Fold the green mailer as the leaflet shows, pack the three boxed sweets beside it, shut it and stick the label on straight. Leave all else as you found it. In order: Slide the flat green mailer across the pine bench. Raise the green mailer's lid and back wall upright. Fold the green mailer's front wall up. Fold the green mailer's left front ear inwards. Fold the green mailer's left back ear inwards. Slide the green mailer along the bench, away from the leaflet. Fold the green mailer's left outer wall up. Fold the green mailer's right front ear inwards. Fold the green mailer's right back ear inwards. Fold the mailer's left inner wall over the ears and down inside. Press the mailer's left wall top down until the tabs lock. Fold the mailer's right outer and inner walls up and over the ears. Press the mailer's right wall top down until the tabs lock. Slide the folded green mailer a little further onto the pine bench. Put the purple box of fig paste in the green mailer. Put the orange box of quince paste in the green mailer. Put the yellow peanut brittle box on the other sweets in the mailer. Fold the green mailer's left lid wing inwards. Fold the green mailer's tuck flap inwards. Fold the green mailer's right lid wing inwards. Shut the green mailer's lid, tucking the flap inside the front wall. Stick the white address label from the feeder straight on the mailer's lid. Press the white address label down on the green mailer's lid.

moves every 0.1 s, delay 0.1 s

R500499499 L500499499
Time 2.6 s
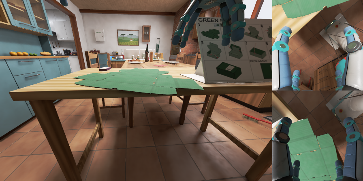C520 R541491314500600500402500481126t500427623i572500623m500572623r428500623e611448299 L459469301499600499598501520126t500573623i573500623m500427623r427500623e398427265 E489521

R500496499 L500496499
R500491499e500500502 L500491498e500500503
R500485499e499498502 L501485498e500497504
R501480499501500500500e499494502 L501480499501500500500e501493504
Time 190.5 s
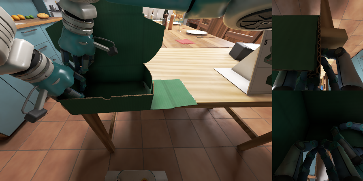C542 R453538317459591509435478427002t500492623i507500623m500507622r493500623e543492291 L451552303501590544435534432014t500514622i514500620m500486622r485500622e381512261 E500543

Rr506500497 Li494501496r506503497
Lt500497498i496501498m500504498r504502498
R501512500 Lt500499500i499500500m500501500r501501500
Lt500501500i501500500m500499500r499500500
Lt500502500i502500500m500497500r498500500
R501512500m500497499 Lt500503500i504500500m500496500r497500500
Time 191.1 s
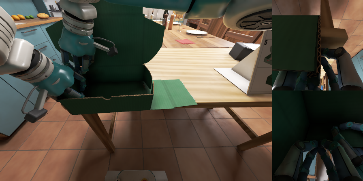C542 R453538317459591509435478427001t500492622i507500623m500507622r493500623e543492291 L451552303501590544435534432016t500515622i514500620m500486622r485500622e381512261 E500543

Lt500504500i505500500m500495500r496500500
Lt500510501i509500502m500490501r490500501
Lm500491501
Rr506500498 Li507500502
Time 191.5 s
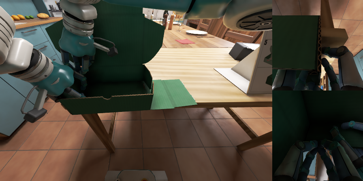C542 R453539317459591509435478428001t500492622i507500623m500507622r493500623e543492291 L451552303501590544435534432026t500520622i519500620m500481622r480500622e381512261 E500543

Lm500496500
Li503500501
hold
R501512500
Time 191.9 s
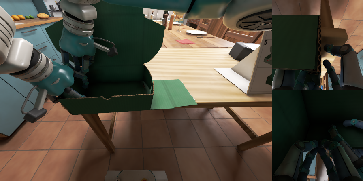C542 R453539317459591509435478428001t500492622i507500623m500507622r493500623e543492291 L451552303501590544435534432039t500526623i526500622m500474623r474500623e381512261 E500543

Ri497500498r505500498
R501511500
R501506500
R501501500m500498499
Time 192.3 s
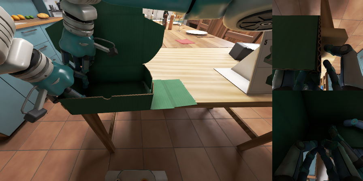C542 R453539317459591509435478428001t500492622i507500622m500507622r493500623e543492291 L451552303501590544435534432039t500526623i526500623m500474623r474500623e381512261 E500543

R500496500
R500489500
R500482499
R501481499t500497500i504500501m500504501r501500500
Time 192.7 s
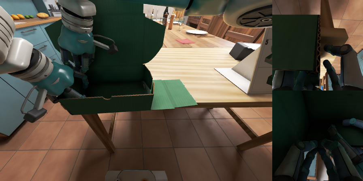C542 R453537317461591509434478428002t500492622i508500622m500508622r493500623e543491291 L451552303501590544435534432039t500526623i526500623m500473623r474500623e381512261 E500543

R500487499t500499500i503500501m500503501
Rt500499500
Rt500499501i500500501
Rt500499500i499500500m500499500
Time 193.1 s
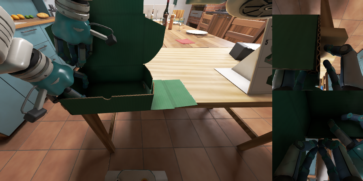C542 R453532317461592508434478428007t500490623i509500623m500510623r493500624e543488292 L451552303501590544435534432039t500526623i526500623m500473623r474500623e381512261 E500543

Ri498500500m500498500
Rt500497500i497500500m500502500r499500500
Rt500497500i496500500m500502500 L501499498
Ri496500500r500500499
Rt500500499i498500498m500497499r503500498
Rt500505497i494500495m500492496r509500495
Rt500508496i490500493m500488493r512500493
Ri491500494m500489494r511500494
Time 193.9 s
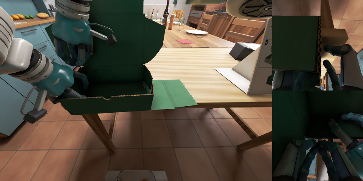C542 R453532317461592508434478428009t500488622i506500622m500510623r494500622e543488292 L451552303501590544435534432039t500526623i526500623m500473623r474500623e381512261 E500543

Rt500505498
Rt500500501i498500499m500497499r503500499
hold
Ri498500499m500497499
hold
hold
Rt500501499
hold
hold
hold
Ri497500498m500496498
hold
hold
hold
Rr504500498
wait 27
R516486495495503504500i497500499r503500498 L500499499t500496500i496500500m500505500r504500500
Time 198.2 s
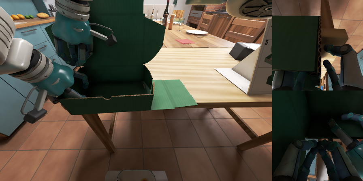C542 R453532317461592508434478428007t500489622i506500622m500510622r495500622e543488292 L451552303501590544435534432039t500526623i526500623m500473623r474500623e381512261 E500543

R531474491489506509500t500492502i507500502m500506501r493500501 L500500499
R538471490487508511500t500481502i523500502m500520501r476500502 L501501499i496500500r504500500
R537474488486507510500t500473501i530500501m500529501r472500501 Lt500496500i496500500m500505500r504500500
R536478486486507510500t500478500i528500500m500525500r471500500 Lt500496500i496500500m500505500r504500500
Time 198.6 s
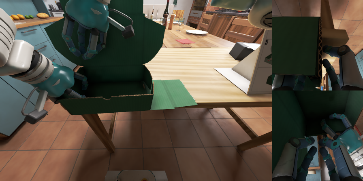C542 R466522313450586499432460439028t500478624i517500624m500519623r484500624e557492294 L451553303501590544435534432031t500522623i523500623m500478623r477500623e381513260 E500543

R537481485487507510500e544515494 Li496500500m500505500r504500500
R537484484487507510500e544517490 Lt500496500i496500500m500505500r504500500
R537487483487507511500r496500500e543520485 Lt500496500i496500500m500505500r504500500
R537492483487508511500 Li496500500m500505500r504500500
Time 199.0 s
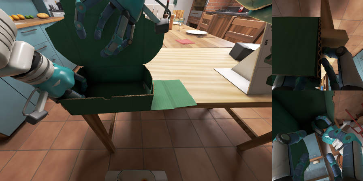C542 R482515306436576489434438457065t500460623i539500623m500539623r461500623e577499292 L451553303501590544435534432021t500518623i518500623m500483623r482500623e381513260 E500543

R537496482487508511500 Lt500496500i495500500m500505500r505500500
R537500480488507511500 Lt500501500i495500500m500501500r505500500
R537504479488507511500 L500499500500501500500i495500500r500500499
R536509479488508511500 L500499503500504500500t500495498i494500497m500509496r507500497
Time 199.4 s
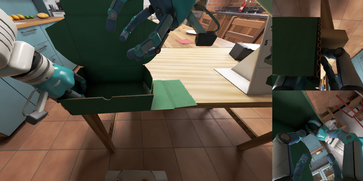C542 R500514297421560484443420481066t500460623i540500623m500540623r460500623e600513277 L451553303502590544434534433017t500517623i514500624m500486624r484500624e381513260 E500543

R536513478488508511500 L499499506500506500500t500485493i481500488m500522487r520500488
R535517477489508512500 L499499505500505500500t500478487i472500478m500531478r531500479
R533522477489509512500 Lt500478486i470500476m500531475r532500476
R531526477489509511500 L500498499t500482488i474500480m500528479r529500479
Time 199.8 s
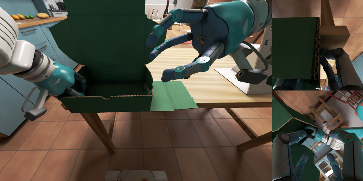C542 R515522287410542486457410503066t500460623i540500623m500540623r460500623e616523252 L451553305504590543430534437009t500512622i511500622m500489622r486500622e380511260 E500543

R530530477489509511500 Lt500486492i480500487m500522485r524500485
R528534478490509512500
R525538479490510512500
R521540481490510512500
